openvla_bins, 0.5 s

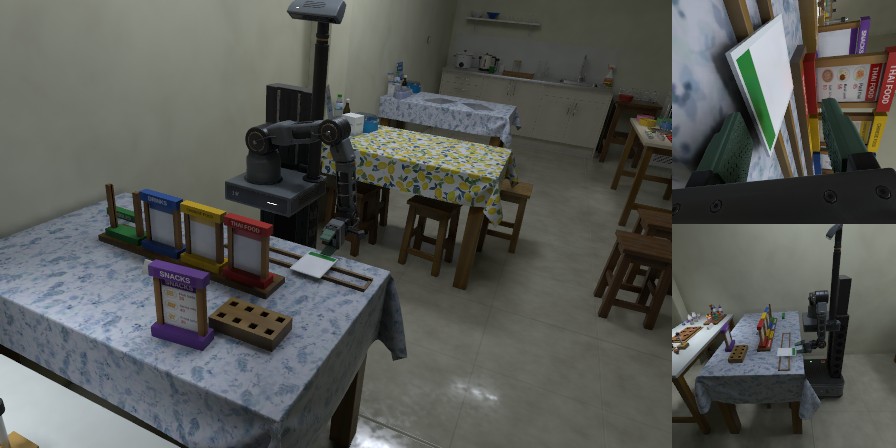R -36 79 1703, -44 54 -72, -1 -80 -60, 61. Base. Camera 839, 8 -90 -42

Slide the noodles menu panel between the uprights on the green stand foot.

120 138 113 128 127 128 166 128 128 128
